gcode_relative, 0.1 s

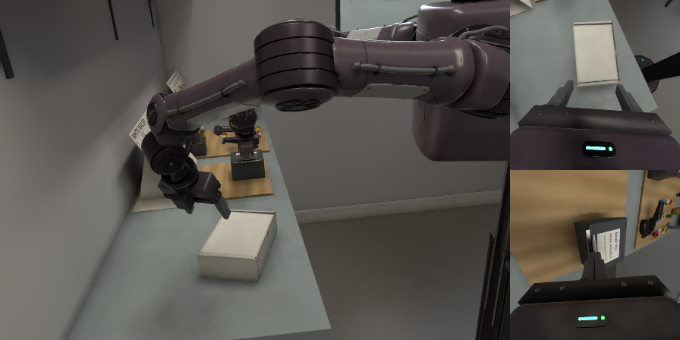R 631 -461 969, 16 -55 -82, 23 -79 58, 0. L 574 117 1060, -11 -52 -85, -98 20 0, 81. Base. Camera 267 874 1476, 23 -90 -38, -97 -21 -8

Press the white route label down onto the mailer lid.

T1 G91 G1 X0.8 Y-2.3 Z7.7
T2 G91 G1 X-0.2 Y0.3 Z0.1
